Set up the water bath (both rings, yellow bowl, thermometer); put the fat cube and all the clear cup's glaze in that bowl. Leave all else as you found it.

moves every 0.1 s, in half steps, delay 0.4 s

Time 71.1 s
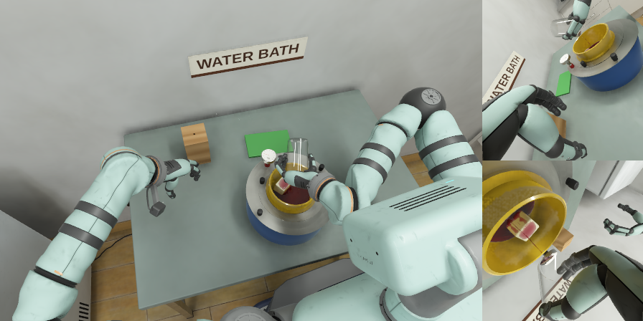C558 R540661353511528595403524504046t513506604i518564605m504565605e604627365 L472664336500600500431500428056t512495605i518427605m503427605e434623252

hold
hold
hold
hold
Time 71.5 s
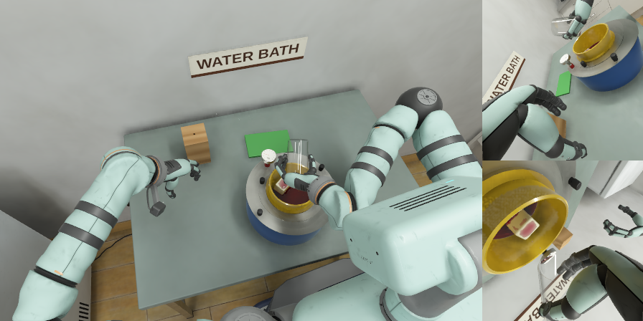C558 R540661353511526596403524505046t513506604i518564605m504565605e603627364 L472664336500600500431500428056t512495605i518427605m503427605e434623252

hold
hold
hold
hold
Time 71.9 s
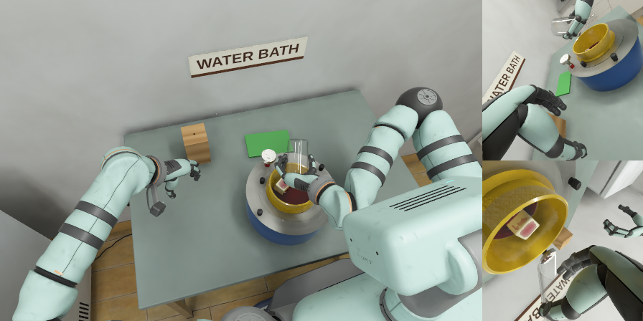C558 R540661353511526596403524505046t513506604i518564605m504565605e603627364 L472664336500600500431500428056t512495605i518427605m503427605e434623252

hold
hold
hold
hold
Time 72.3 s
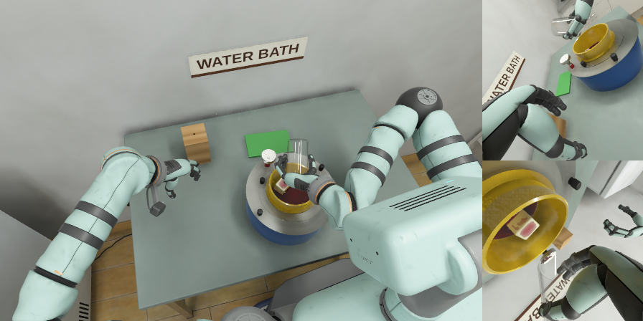C558 R540661353511526596403524505046t513506604i518564605m504565605e603627364 L472664336500600500431500428056t512495605i518427605m503427605e434623251

hold
hold
hold
hold
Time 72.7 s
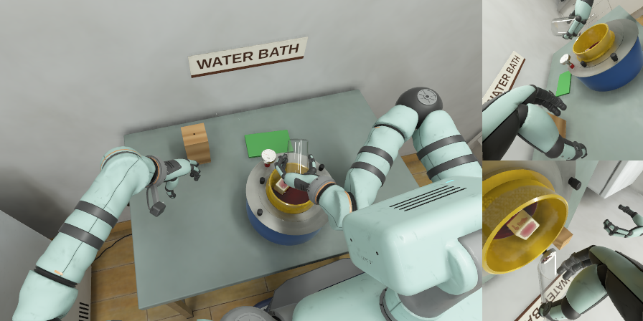C558 R540661353511526596403524505046t513506604i518564605m504565605e603627364 L472664336500600500431500428056t512495605i518427605m503427605e434623252

hold
hold
hold
hold
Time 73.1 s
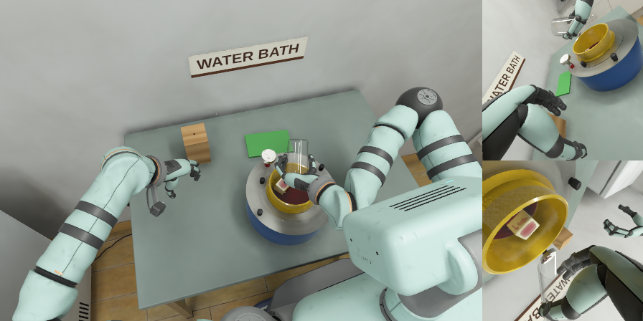C558 R540661353511526596403524505046t513506604i518564605m504565605e603627364 L472664336500600500431500428056t512495605i518427605m503427605e434623252

R505498498
hold
hold
hold
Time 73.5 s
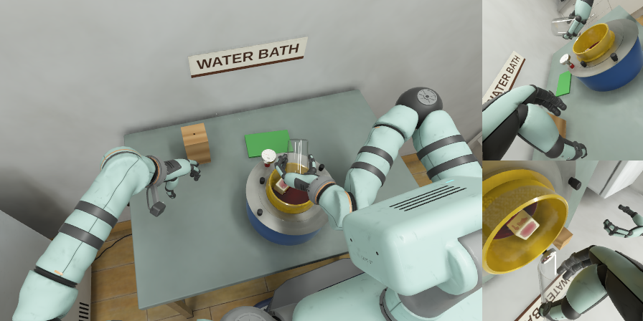C558 R540661353511526596403524505046t513506604i518564605m504565605e603627364 L472664336500600500431500428056t512495605i518427605m503427605e434623252

R502498501491500501500
R502498505482500502500
R505500510474500501500
R505500515468502501500
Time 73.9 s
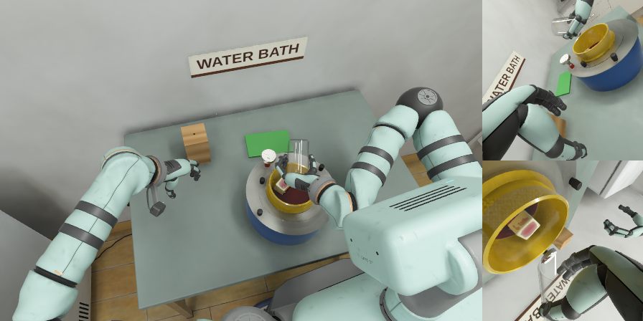C558 R540661353511526596403524505046t513506604i518564605m504565605e603627364 L472664336500600500431500428056t512495605i518427605m503427605e434623252

R503500516465502502500
R503500516464500504500
R503500516464500504500
R504500514465500502500
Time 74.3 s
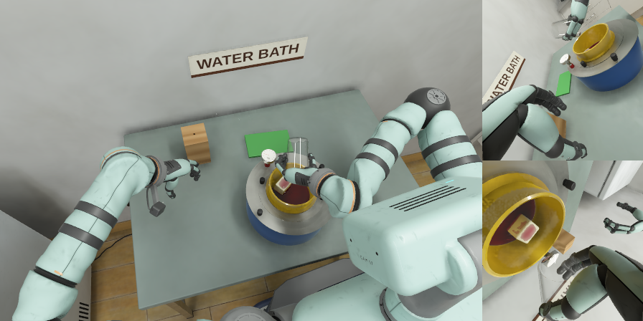C558 R540662355512544589403524501046t513506604i518564605m504565605e611628366 L472664336500600500431500428056t512495605i518427605m503427605e434623252

R504500514465498502500
R504500514465500502500
R504500514465500502500
R504500514464500504500
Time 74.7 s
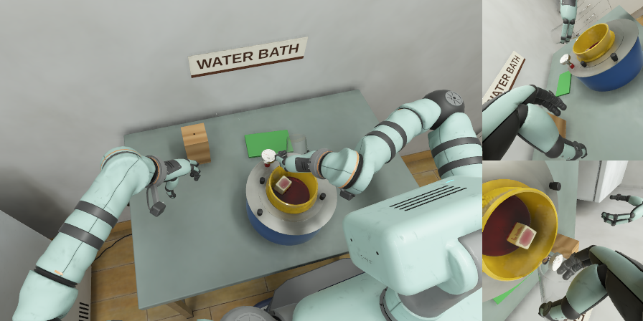C558 R540664358511567573402521495046t513506604i518564605m504565605e620631366 L472664336500600500431500428056t512495605i518427605m503427605e434623251

R504500514464500504500e520528498
R504500512463500502500
R504500512463500502500
R504500512465500502500
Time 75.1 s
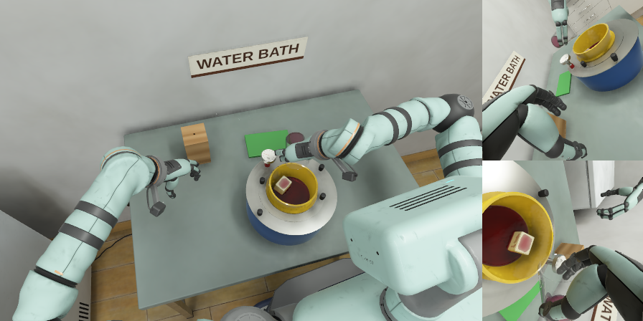C558 R540665361509585553402517489046t513506604i518564605m504565605e627635366 L472664336500600500431500428056t512495605i518427605m503427605e434623251

R503496516465500502500
R503494522465500502500
R504488529465500502500
R506486536465500502500
